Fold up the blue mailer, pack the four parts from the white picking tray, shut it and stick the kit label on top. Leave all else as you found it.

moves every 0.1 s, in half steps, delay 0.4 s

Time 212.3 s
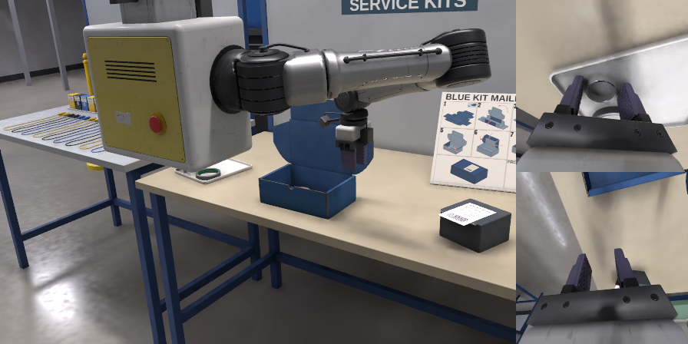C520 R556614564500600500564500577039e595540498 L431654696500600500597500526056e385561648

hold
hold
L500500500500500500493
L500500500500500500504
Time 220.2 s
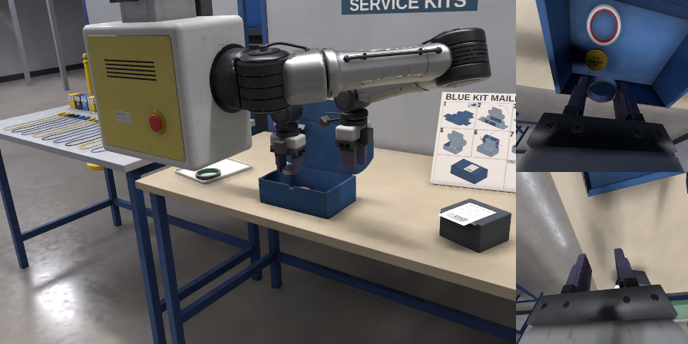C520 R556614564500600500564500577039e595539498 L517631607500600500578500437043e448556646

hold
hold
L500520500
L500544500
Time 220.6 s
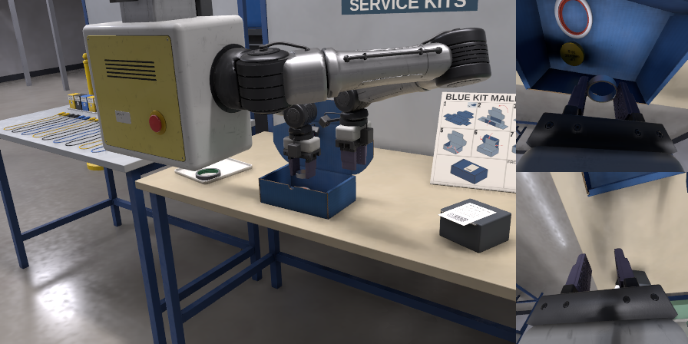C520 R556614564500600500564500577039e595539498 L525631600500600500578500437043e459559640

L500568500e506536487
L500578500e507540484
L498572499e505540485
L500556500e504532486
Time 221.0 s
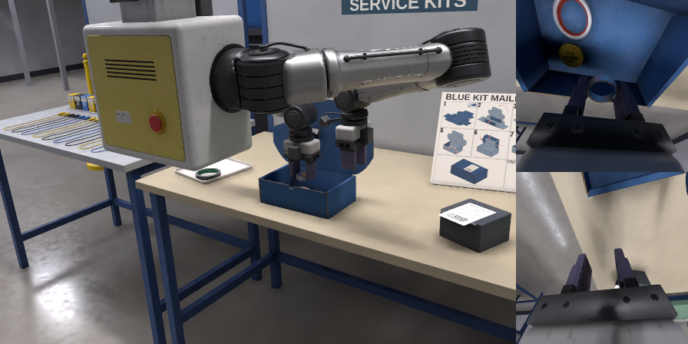C520 R556614564500600500564500577039e595539498 L525634600500600500578500437043e459560640

L500538500
L500526500500500500510
L500514500500500500508
hold
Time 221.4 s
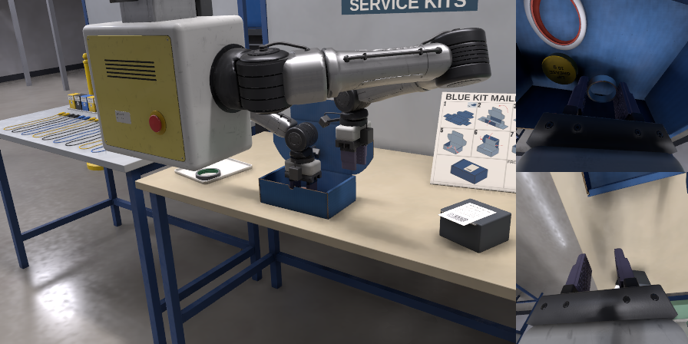C520 R556614564500600500564500577039e595539498 L525649600500600500578500437043e460568637

hold
L500500500
hold
L500496500
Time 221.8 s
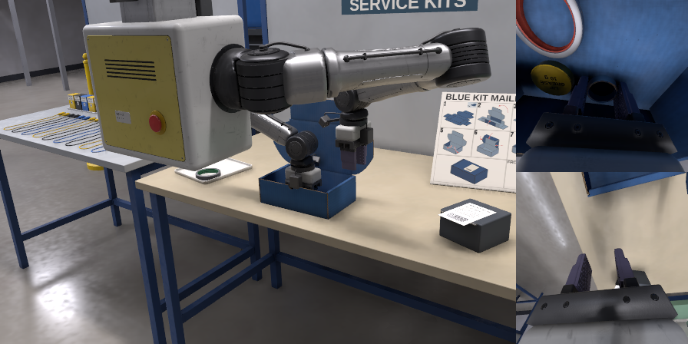C520 R556614564500600500564500577039e595539498 L525654600500600500578500437043e460572635

L500474500
L500448500
L501420503
L498402505e491438525
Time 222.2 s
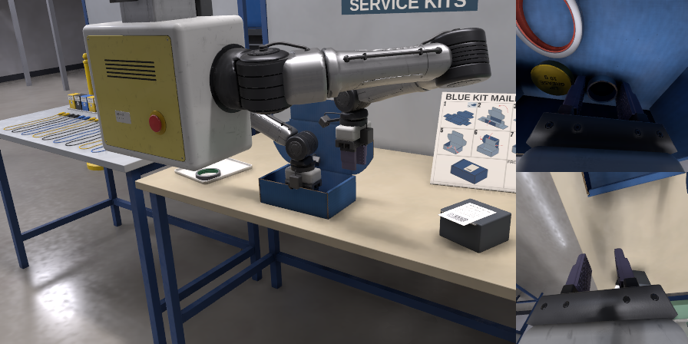C520 R556614564500600500564500577039e595539498 L525654600500600500578500437051e460572635

L483406519e477432531
L464422536500500500495e455444537
L438456560
L421488578499500502492
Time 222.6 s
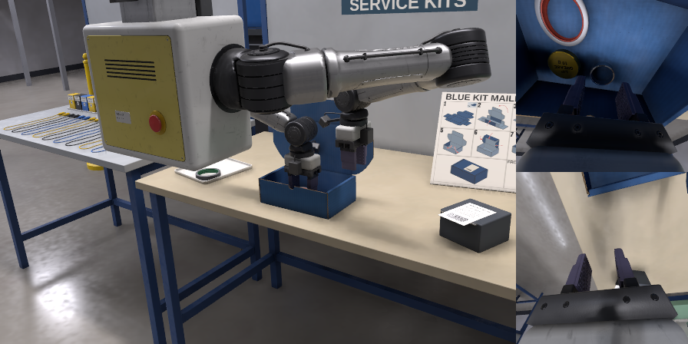C520 R556614564500600500564500577039e595539498 L525641600500600500578500437051e459566638

L413502586
L416502585500500500491e398482531
L416502585
L415502587500500500496
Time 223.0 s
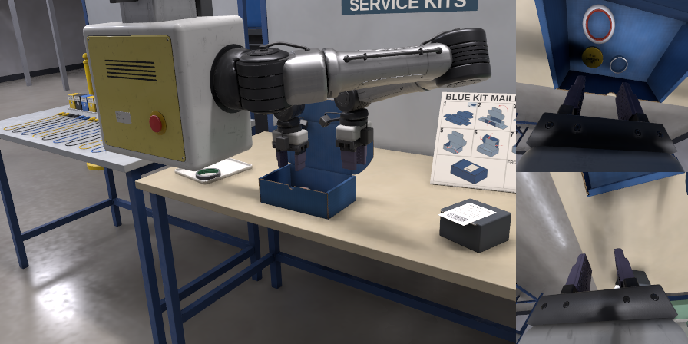C520 R556613564500600500564500577039e595539498 L515627610500600500578500437051e449555646

L413502586
L414502584499500502497e406484504
L416502585
L417502587502500501497
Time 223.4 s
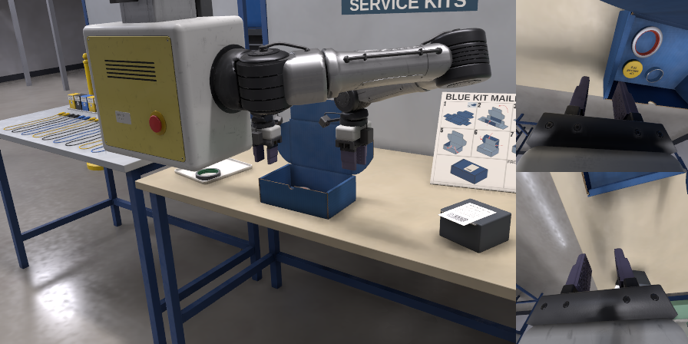C520 R556614564500600500564500577039e595539498 L496627629501600500578500437036e427552653

L413502586
L414502584500500500497e427490487
L417508583
L421520583
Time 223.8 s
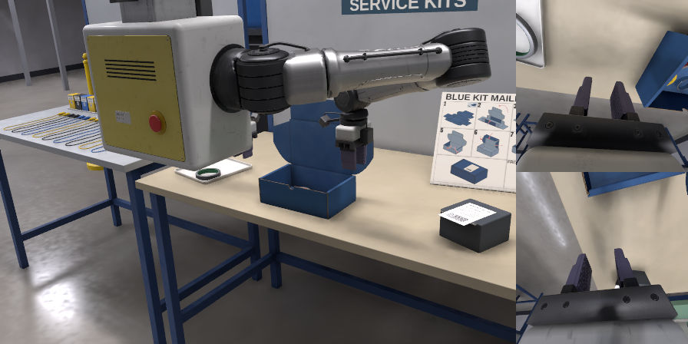C520 R556614564500600500564500577039e595539498 L477628648500600500578500437029e405549654

L428544573
L440560561
L458554540
L475538526
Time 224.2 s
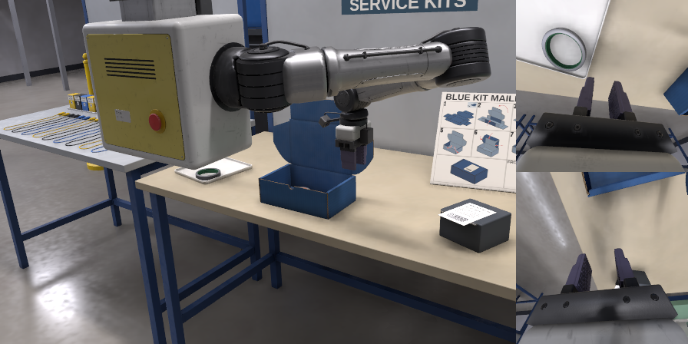C520 R556614564500600500564500577039e595539498 L459629666500600500578500437026e388548651

L490520513
hold
hold
L501500498
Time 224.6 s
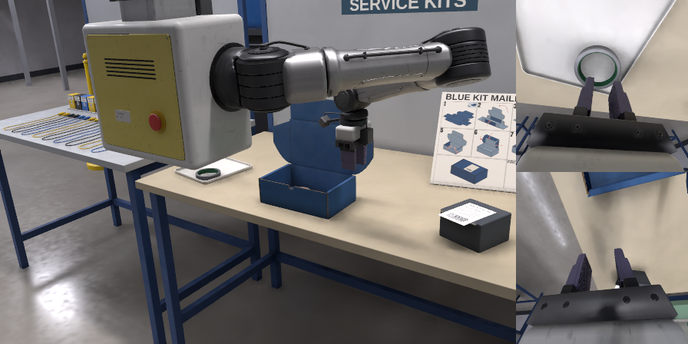C520 R556614564500600500564500577039e595539498 L447640678500600499578500437026e383552649

hold
hold
L500518500
L500536500e517508506
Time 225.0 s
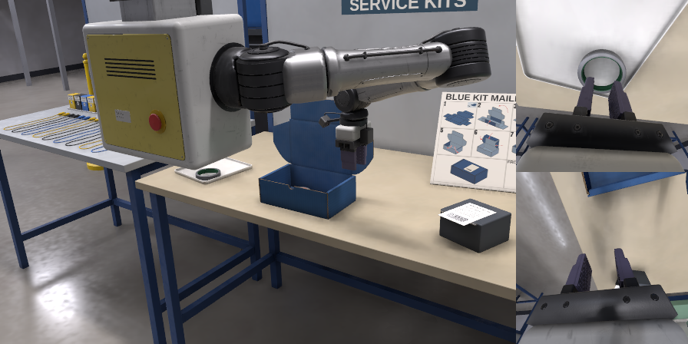C520 R556614564500600500564500577039e595539498 L446642679500600500578500437026e383553649

L499544497e518514504
L500540500e516516503
L500536500e513514501
L500526500500500500525e509514500
L498512499
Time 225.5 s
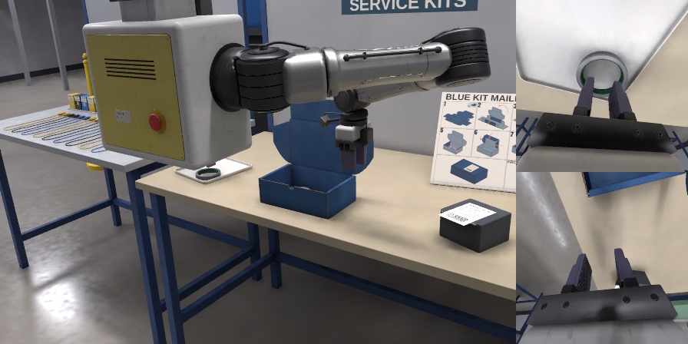C520 R556614564500600500564500577039e595539498 L446646679500600500578500437026e385554649

hold
hold
hold
hold
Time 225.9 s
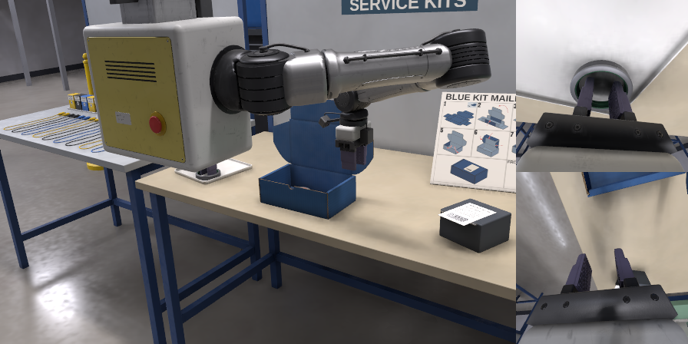C520 R556613564500600500564500577039e595539498 L446653679500600500578500437026e388558650

hold
hold
hold
hold
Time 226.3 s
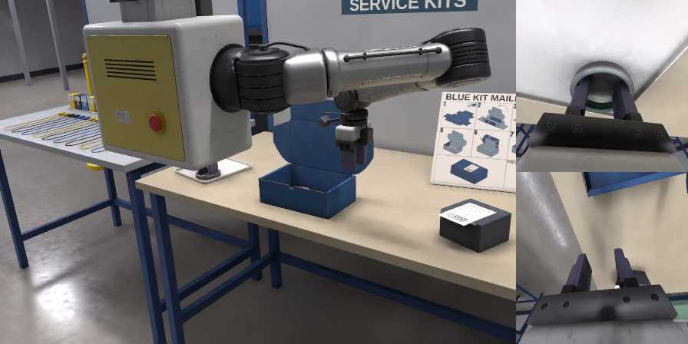C520 R556614564500600500564500577039e595539498 L446654679500600500578500437040e388558650

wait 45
L500476500
L502448501
L504418500
L510404493
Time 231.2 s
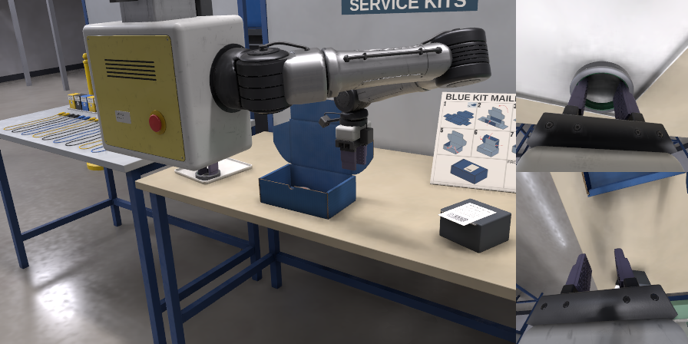C520 R556614564500600500564500577039e595539498 L446654679500600500578500437043e388558650

L534414474
L563436452e520474509
L586466436e552486517
L594490428e571498519
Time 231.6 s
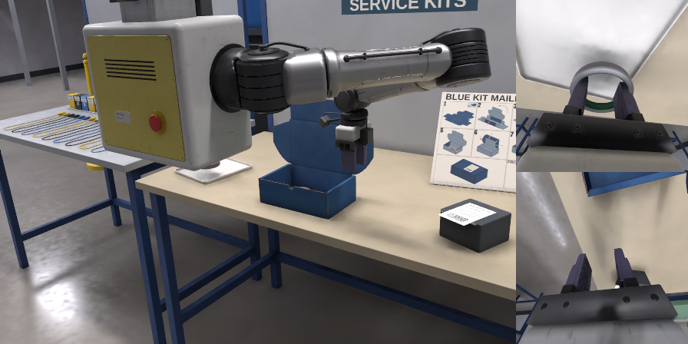C520 R556614564500600500564500577039e595539498 L447640678500600500578500437043e384553649

L597500425
L595502426
L595502426
L595502426e592510506
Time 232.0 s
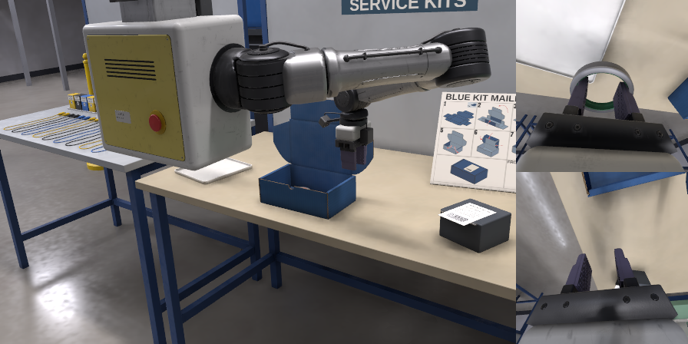C520 R556613564500600500564500577039e595539498 L461629667500600500578500437043e387548651

L596502427e596506502
L596500427e601508495
L596500427e604512488
L595502426e600514482
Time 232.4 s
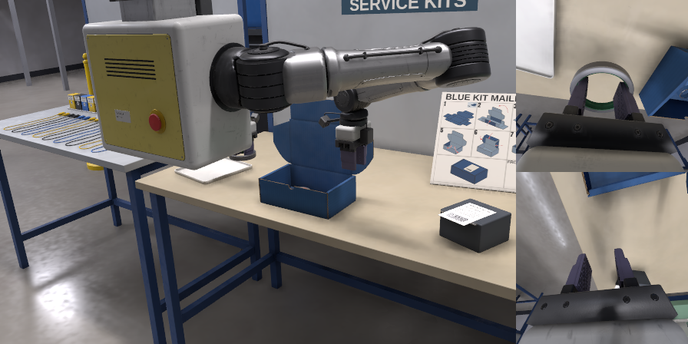C520 R556614564500600500564500577039e595539498 L482630651500600500578500437043e405550654

L595502426e604514474
L595502426e600514468
L595502426e599514461
L595502426
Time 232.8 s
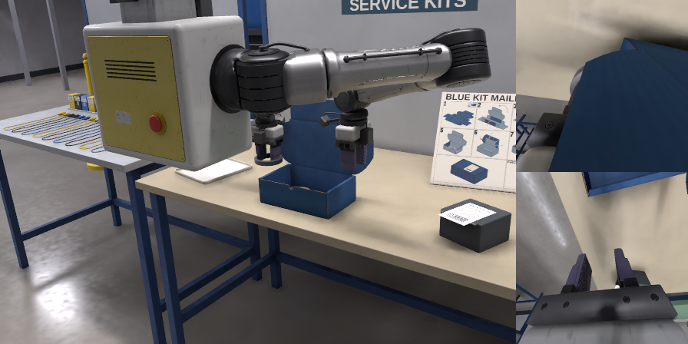C520 R556614564500600500564500577039e595539498 L503630635500600500578500437043e427552653

L591502429
L584500435
L564500450
L543500467e543500469
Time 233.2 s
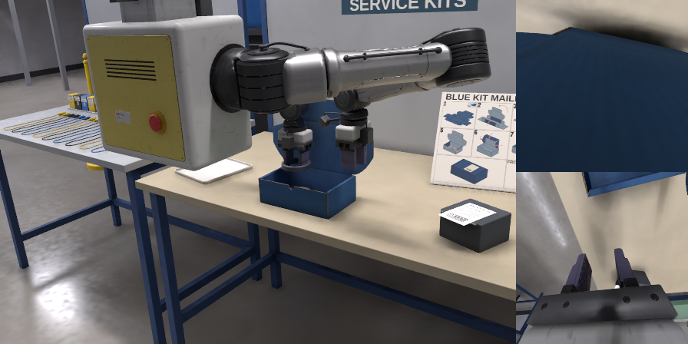C520 R556614564500600500564500577039e595539498 L524631618500600500578500437043e449555646

L520498485
hold
L499500502
hold
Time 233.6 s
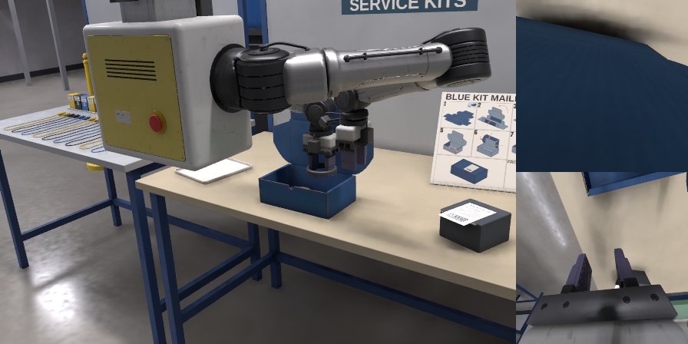C520 R556614564500600500564500577039e595539498 L540631606500600500578500437043e467559635

hold
hold
hold
hold
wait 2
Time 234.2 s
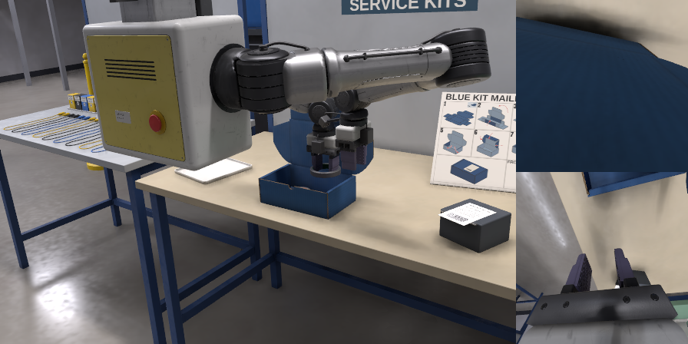C520 R556614564500600500564500577039e595539498 L542631604500600500578500437043e470558633

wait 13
L500520500
L500544500
L498568499
L498580499
L500572500
L500554500
L500538500e508516488
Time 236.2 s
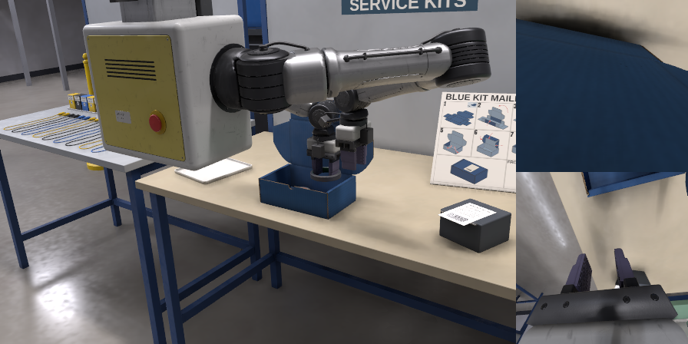C520 R556614564500600500564500577039e595539498 L542635605500600500578500437043e470561632

L500526500500500500490e506508492
L502512501500500500490
L500504500500500500490
hold
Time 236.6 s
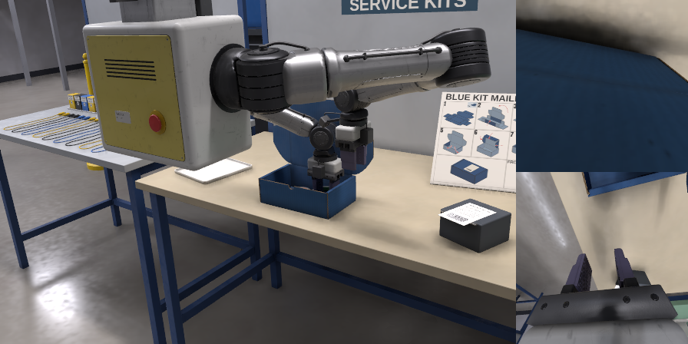C520 R556614564500600500564500577039e595539498 L542651604500600500578500437043e471571628

L498502499500500500493
hold
L500494500
R501498503501500503500 L502472501
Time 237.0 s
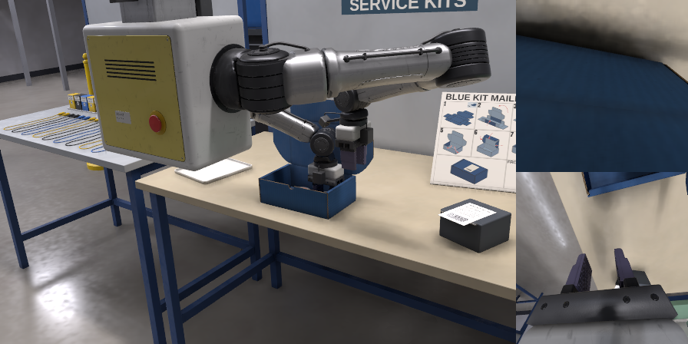C520 R556614564500600500564500577039e595539498 L542654605500600500578500437037e472572626

R504494506504500506500 L500446500
R507492510507500508500 L499418502
R509490513508500510500 L499398502500502500500
R510486516511500514500 L492400507500510500500e487436529
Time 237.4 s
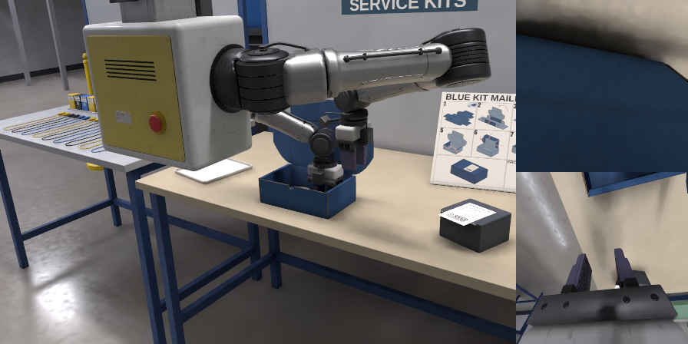C520 R556614564500600500564500577039e595539498 L542654605500600500578500437030e471572627

R511484518514500517500 L481414513500520500500e477442531
R513482519515500520500 L469438521501532498500e465454535
R513478524516500523500 L457458527499542497503e455464537
R517476525518500523500 L447462535499552497500
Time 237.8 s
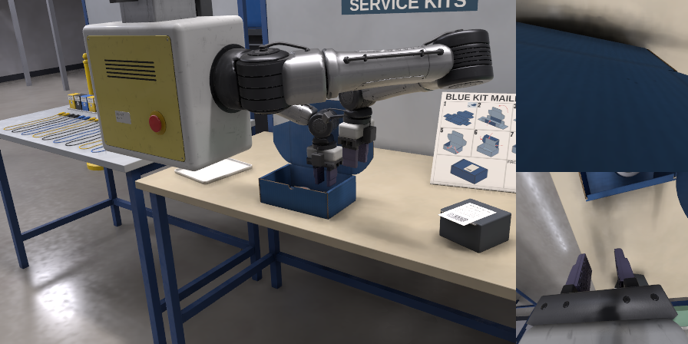C520 R557612566494600505564500577039e596540495 L542637605500600500577500437030e470563632

R520476529520498524500 L440458541500560496505
R521476531520498524500 L436456544500564496500
R523478532519500522500 L434456545500566496500
R528480535516500518500 L434456545500566496500
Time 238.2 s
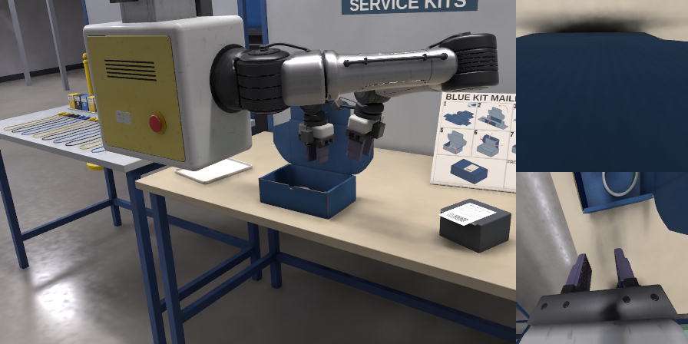C520 R560608570480597516564501577039e596541489 L535623609502600500561499421030e462552639

R529484537512500517500 L435456543499566497503e420466527
R528492539509500513500 L436456544499566497500e423466520
R528496539506500507500 L436456546500566496500
R527502536 L441458552500566496500
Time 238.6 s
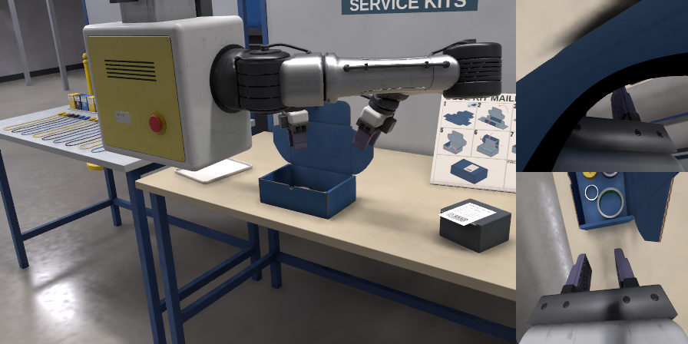C520 R564603577463588529563501578039e596544485 L521613618506600499517498402035e445546648

R526502534 L454462558500562496500
R524502529 L492474571501544498500
R520502524e498496523 L528490579500524500503
R516502518 L541500565500510500500e532502497
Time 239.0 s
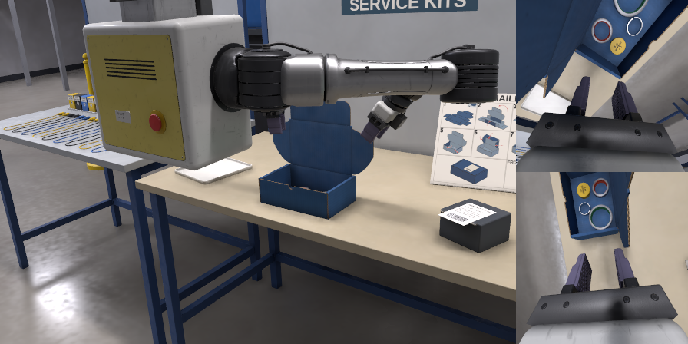C520 R571600585455582535563501578039e596547489 L507603628507600495468498405038e427539653

R512500512 L533504543e532500497
L519504522
hold
L500500500
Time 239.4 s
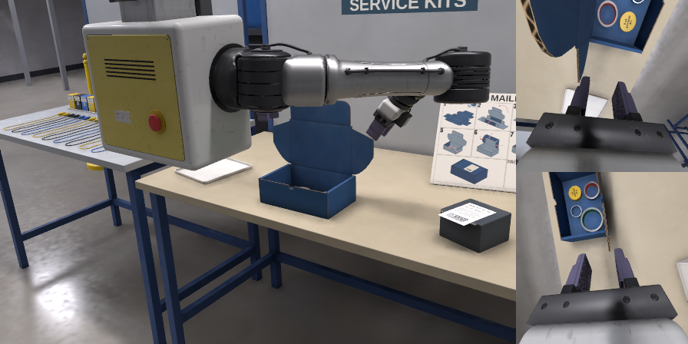C520 R576601592455582535563501578039e596547495 L504597643507599492438499422038e421538654

hold
R502500501502500501500
hold
R500500500
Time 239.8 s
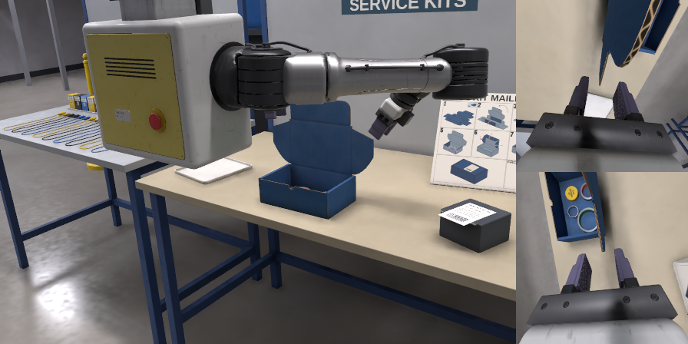C520 R577601593455582535563501578039e595547497 L509598649507599492437499422041e425538654

hold
hold
R493512506500500500497 L503522499
R486524511501500498489 L503544497501500498489
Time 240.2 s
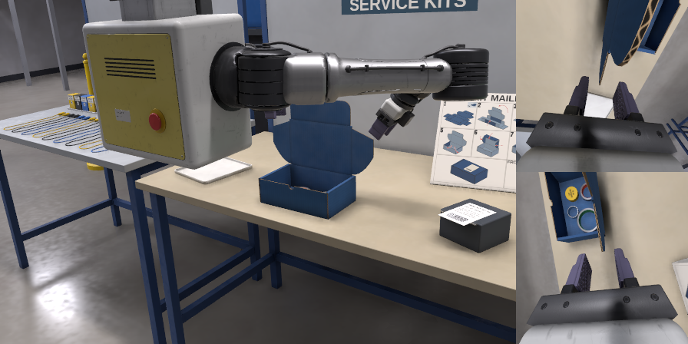C520 R578601593455582535563501578039e595547497 L509598649507599493437499422041e425538654

R483532514 L503554497
R481532513500500500483 L503550497500500500481
R485530513 L503546497
R489524510500500500474 L503538497501500498467
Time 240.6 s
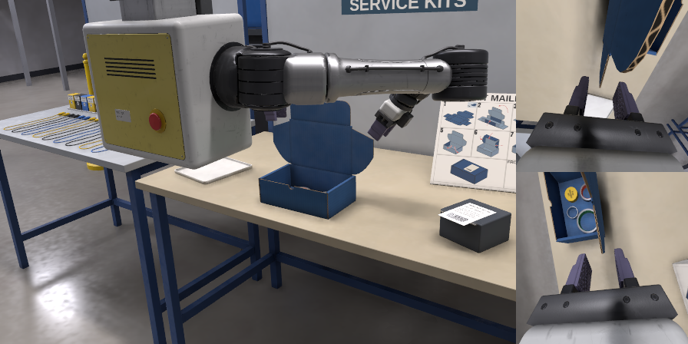C520 R577603594455582536563501578039e595547498 L509601649508599493437499422041e425539654

R492514507 L501522498e504502500
L500506500e504498500
R500498500 Le500498500
hold
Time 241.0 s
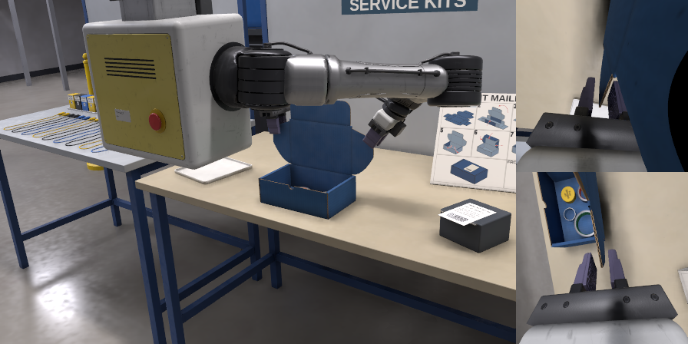C520 R573609597455582536563500578018e594551501 L510612648508599493437499422020e427545653

hold
R498498499500502500500 L500498500500498500500
R495498496502512501500 L497500497500490500500
R491500491503522499500 L495500491503478499500
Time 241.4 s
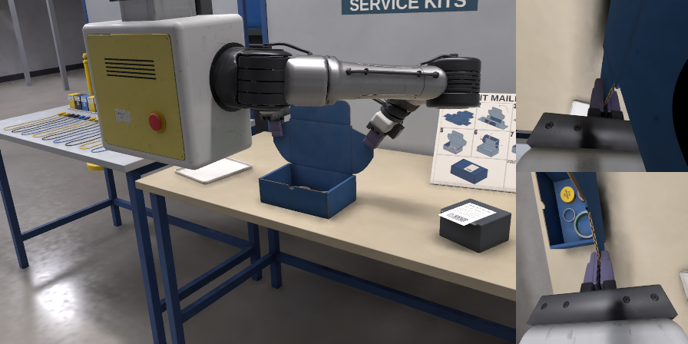C520 R572610598455582536563500578002e594552502 L510613648508599493437500422002e427546653

R485500484503534497500 L490502484503466497500
R480502482503544497500 L489502480503456497500
R478502481505548498500e505470474 L490502478503450497500
R475502482505548498500e504474482 L492502479504450495500
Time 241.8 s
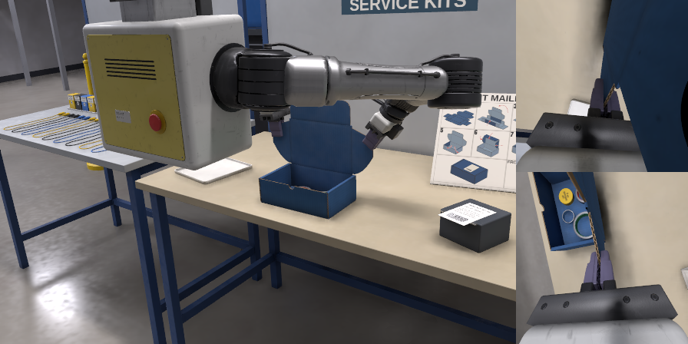C520 R572610597458582539568500574002e594552501 L510613648509599494442500419002e427546653

R473502486505548498500e500510480 L492502479502450495500e495496502
R472504489504548500500e498540479 L495502478502450495500
R473506492506550501500e496546489 L497502477502452495500
R473508492506550501500e495544502 L500504476502452495500
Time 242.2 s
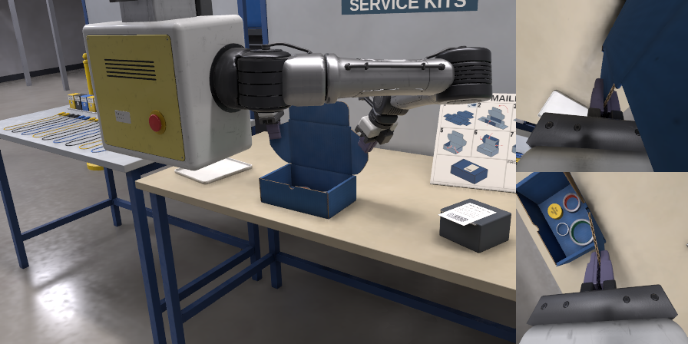C520 R568611593475581553588496548002e596547494 L507614643513599500472504404002e424546654

R472506494506548501500 L502504477501450494500
R472506498506548501500 L503504479501452494500
R472506503508548501500 L503504479501452494500
R474506504508548501500 L505504478501452492500
